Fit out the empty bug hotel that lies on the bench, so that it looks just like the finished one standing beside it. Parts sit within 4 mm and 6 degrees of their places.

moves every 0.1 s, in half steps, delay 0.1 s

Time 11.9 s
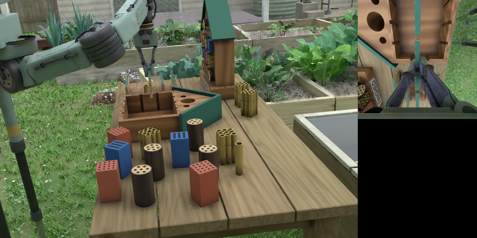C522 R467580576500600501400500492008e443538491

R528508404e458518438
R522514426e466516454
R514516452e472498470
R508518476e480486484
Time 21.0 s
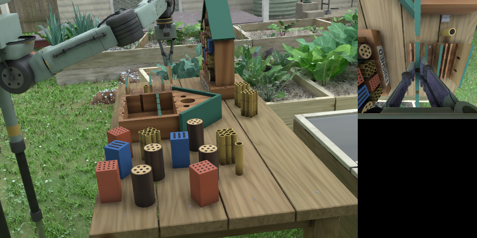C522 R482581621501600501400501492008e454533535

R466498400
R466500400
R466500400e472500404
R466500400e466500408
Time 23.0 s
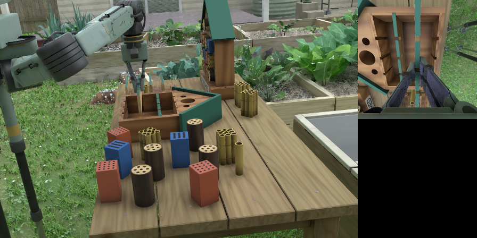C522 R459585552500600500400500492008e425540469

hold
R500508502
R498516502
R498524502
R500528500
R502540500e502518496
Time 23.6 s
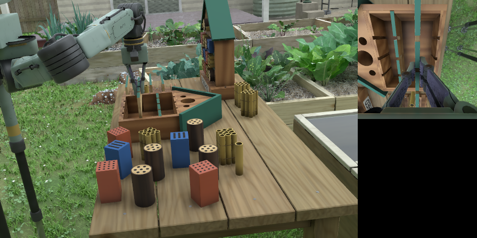C522 R458588552500600500400500492008e425541469

R500552500e502520496
R500556500e502524496
R500550500e502524496
R500536500e500516496
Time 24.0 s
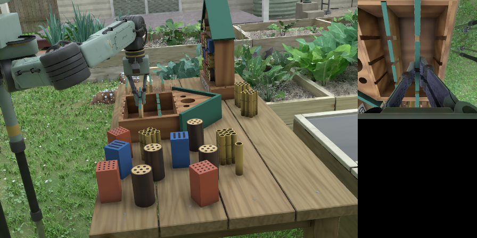C522 R458598552500600500400500492008e426546468

R500520500
R500510500
hold
hold
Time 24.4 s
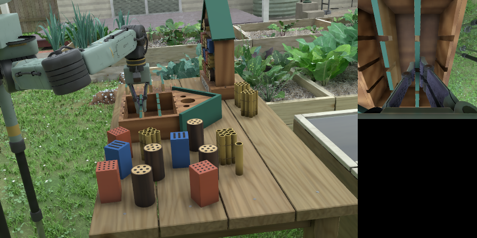C522 R458604552500600500400500492008e426549468

hold
hold
R500500500500500500516
hold
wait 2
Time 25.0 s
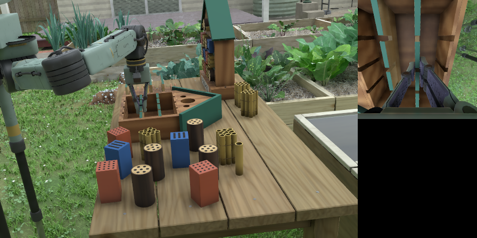C522 R458604552500600500400500492012e426549468

hold
hold
R500492500
R500480500
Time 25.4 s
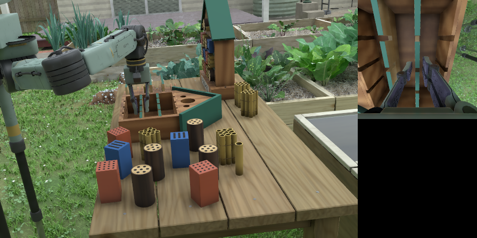C522 R458604552500600500400500492024e426549468

R500460500
R500440500
R496436510e502464512
R490446530e516462526
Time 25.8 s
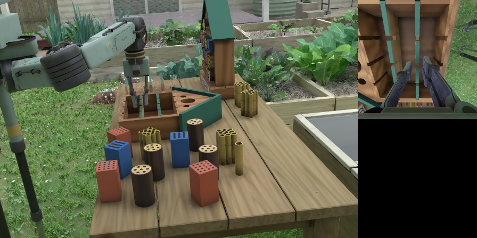C522 R458596552500600500400500492024e426545468

R484462558e534464544
R478474584e550466562
R474482598e556466576
R474490600e554470582
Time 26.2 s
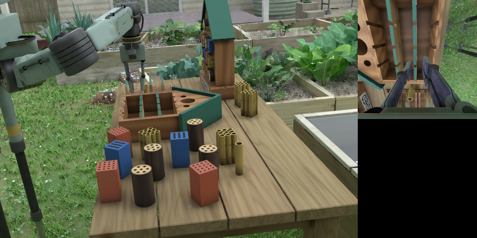C522 R455587564500600500400500492024e432537477

R472494600e550474586
R472498602e546476592
R472498602e544486596
R472500602500502500500e550514600
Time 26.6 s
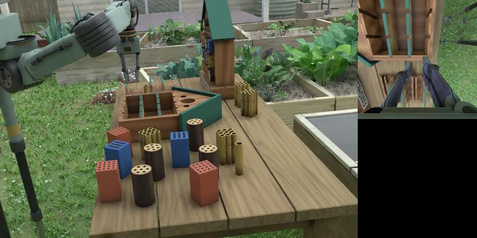C522 R449585586500600500400500492024e443531496

R474500604
R474504604
R472504602502500500500
R472504596e510492594
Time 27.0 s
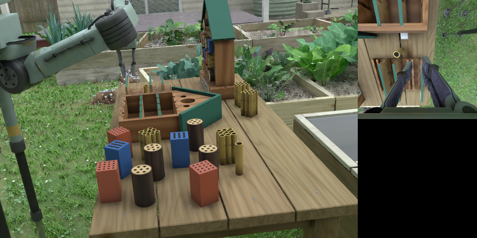C522 R442585611500600499400500493024e453532524

R478506584
R486510558
R492514532
R496516512
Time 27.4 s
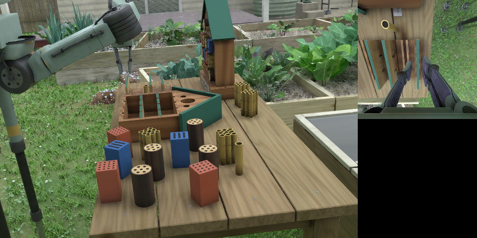C522 R438587626500600499400500493024e453531537

R500514502
hold
R500502498
hold
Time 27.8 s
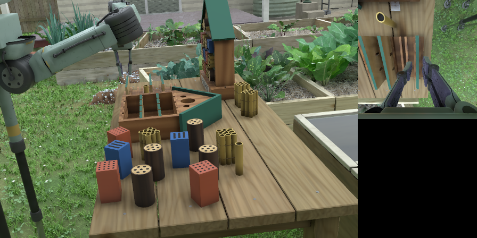C522 R438589627500600500400500493024e454533538

R500500500
hold
hold
R500500512
R498500522
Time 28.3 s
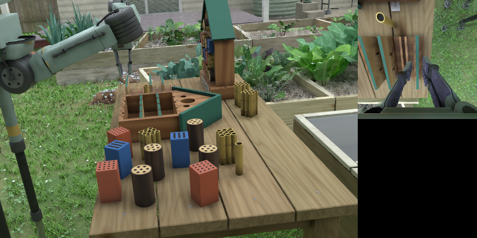C522 R438589627500600500400500493024e454533538

R498500526500498500500
R500500524e498496522
R500500514
R500500506
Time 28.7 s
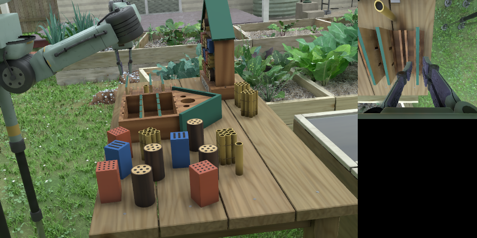C522 R437589632500600500400500493024e454533543

R500500502
hold
hold
R500510502
R498520502
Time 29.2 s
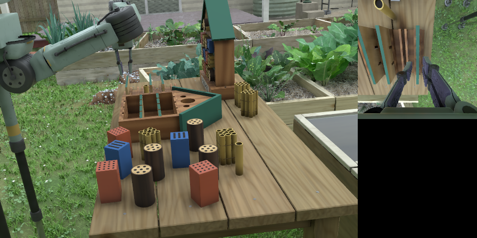C522 R437589633500600500400500492024e454533544

R498532502
R500542502
R500546502e504516504
R500544500
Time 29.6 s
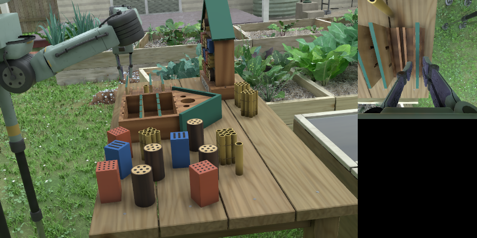C522 R437596633500600500400500492024e455536545

R500536500
R500524500
R500512500
hold
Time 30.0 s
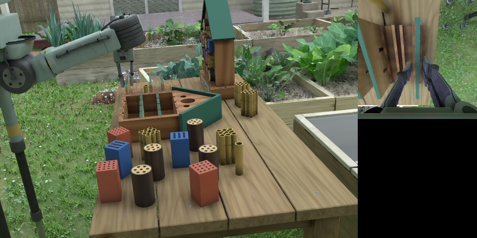C522 R437604633500600500400500493024e455539545

hold
R500500500500500500476
hold
hold
hold
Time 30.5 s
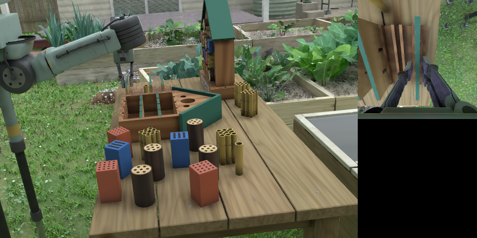C522 R437604633500600500400500492018e455539545

hold
hold
hold
hold
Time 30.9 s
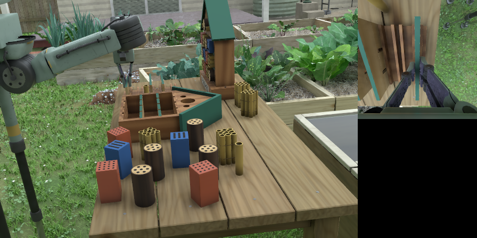C522 R437604633500600500400500492008e456539545

hold
hold
R500498500
R500486500
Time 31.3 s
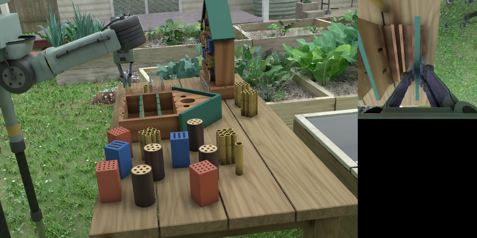C522 R437604633500600500400500492008e456540545

R500468500
R502444496500502500500e492470494
R504424486500506500500e488460484
R512418468500518500500e488458466
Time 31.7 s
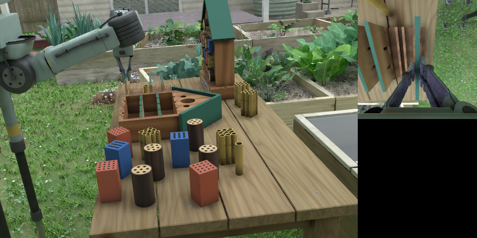C522 R437595633500600500400500494008e455536544

R518428450500528500500e494478452
R520448440498532500500e502502444
R522468436498534502500e500504440
R524480436498538502500e492492434
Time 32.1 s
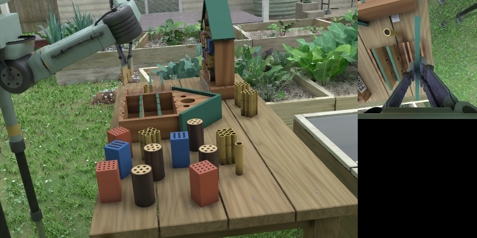C522 R442581620500600500402500518008e453532531

R524490436498538500500
R524494434500538500500
R522498434500536500500
R524500434498536500500e480492432
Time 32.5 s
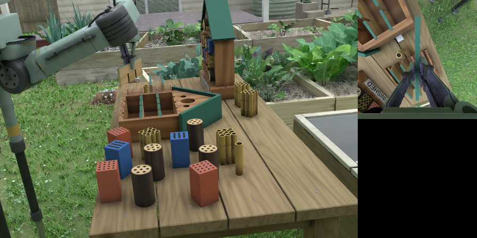C522 R446579608500600501409500541008e451530520

R524500434498536500500e478492436
R524500434498536500500e476494436
R522500436500536500500e474496438
R522500434500536500500e470496440
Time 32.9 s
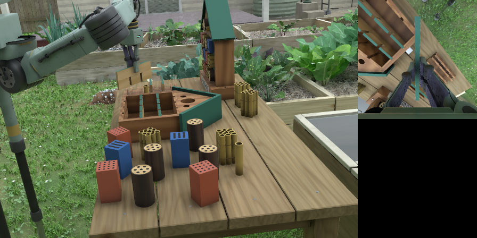C522 R452579593500600500423500564008e447529506

R524500436500536500500e468496444
R524500436498536500500
R524500434498536500500
R524500434500536500500
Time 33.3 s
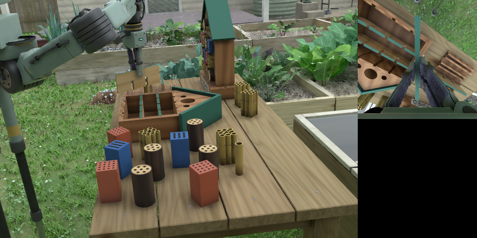C522 R457580579500600500443500582008e440529493

R524500434500538500500e462498450
R522502434500538500500e460494454
R522502436498536500500e462496458
R522504436498534500500e464500462
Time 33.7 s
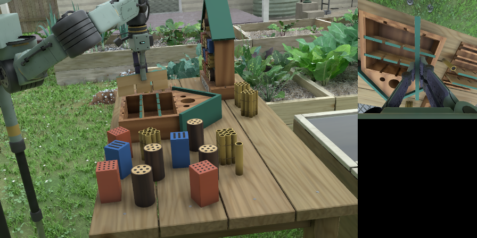C522 R462580563500600500471500596008e430529479

R522508440500534500500e466502466
R518512452500526500500e474504472
R512516466500518500500e484504484
R506518484
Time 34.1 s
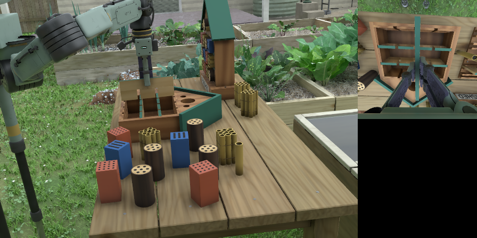C522 R466582554500600500490500599008e425529474

R502516496
R500510500
R500506502
R500502500500502500500
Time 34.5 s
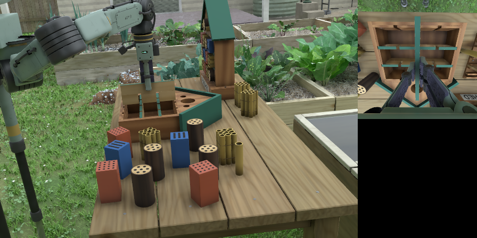C522 R466585552500600500492500600008e424531472

hold
hold
hold
R500508502500498500500
R500518502
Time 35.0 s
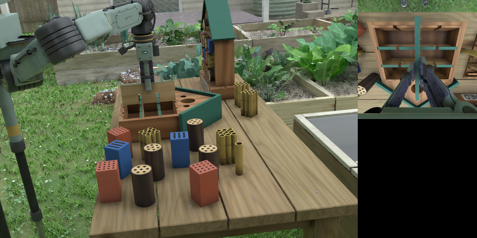C522 R466586552500600500492500600008e425531472

R500526502
R500528500
R500534502
R500538502
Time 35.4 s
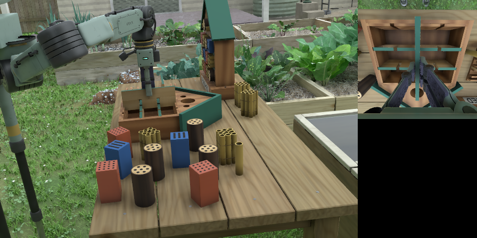C522 R467592553500600500492500600008e426534472

R498530502e502508498
R498518502
R500508502
hold
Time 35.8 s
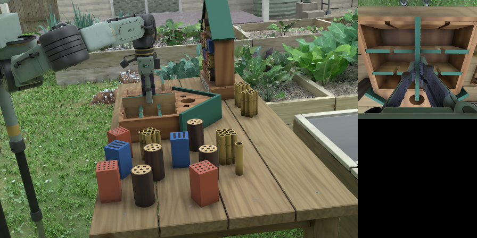C522 R466596552500600500492500600008e426535472

hold
hold
R500508502
R500520502
R500528502
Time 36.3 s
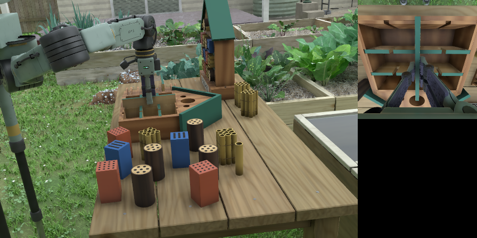C522 R466598552500600500492500600008e426536472

R500530502
R500526502
R500518502
hold
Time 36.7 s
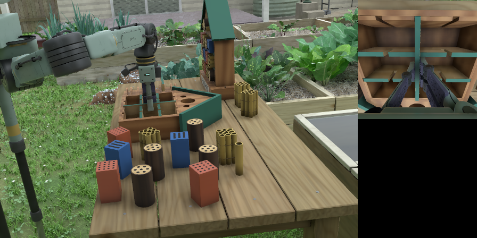C522 R466604552500600500492500600008e427539471

R500502502
hold
hold
R500500502500500500516
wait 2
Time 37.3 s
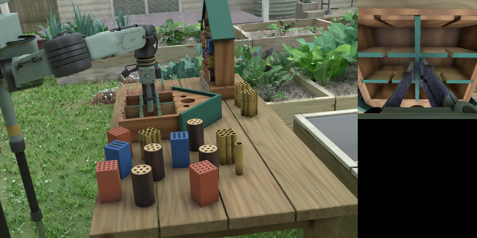C522 R466604552500600500492500600009e427539471

hold
hold
hold
R500492500
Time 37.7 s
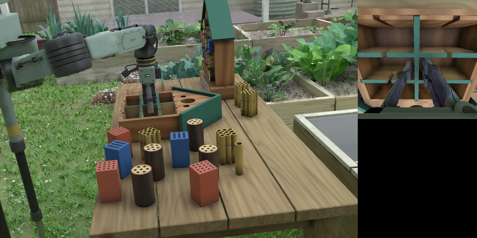C522 R466604553500600500492500600024e427539471

R500478500
R500458500e492476502
R500436500e490466506
R500430510500494500500e498468512
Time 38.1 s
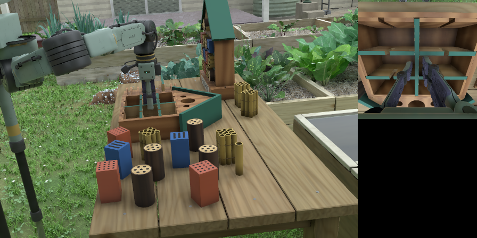C522 R466600553500600500492500600024e427537472

R504444528500484500500e514478524
R506464548500474500500e532488538
R506478562500468500500e542494546
R506486568500464500500e546498552
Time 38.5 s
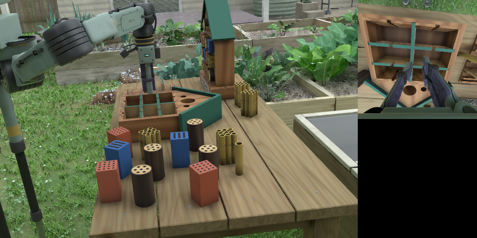C522 R467587558500600500481500598024e429532476

R508492568500462500500e546502554
R508496568500462500500e544504556
R506498570500462500500e542506558
R506500568500462500500e538506558
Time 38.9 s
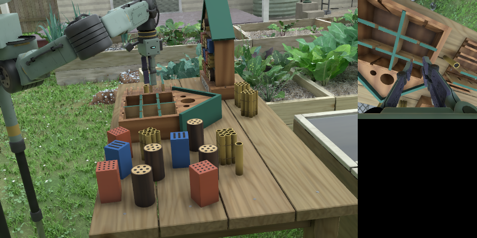C522 R469585575500600500452500588024e441532491

R508500570500462500500
R508500570502462500500
R508500570502464498500
R508500570500462498500
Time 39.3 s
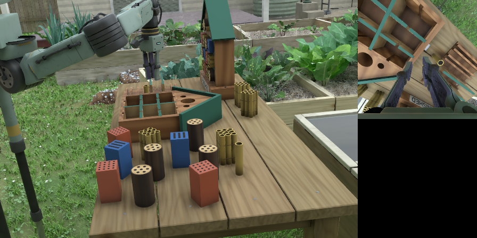C522 R470585588499600500431500573024e447534502

R506500570500462500500e524504566
R506502570502462500500e520504564
R508500570502462498500e518508566
R508500568500464498500e514506566
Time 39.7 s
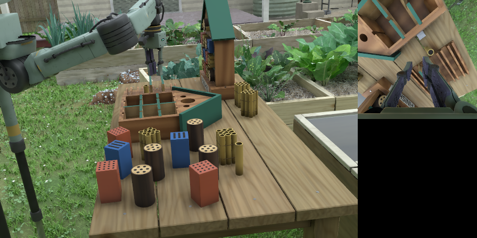C522 R471585605499600500412500548024e453536520

R506500570500462500500e512508568
R506500570502462500500e510510568
R508502570502462500500e508512570
R508504568500462498500e504510568
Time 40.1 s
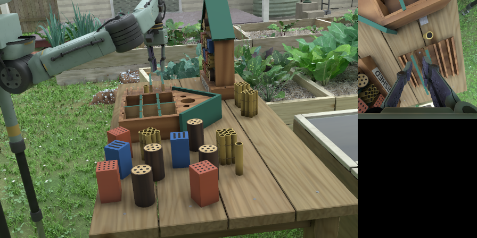C522 R473585620499600500402499521024e456538535

R506506566500464498500e500508566
R506508560502468498500e498506558
R504510544502478500500e498508542
R502512524502488500500
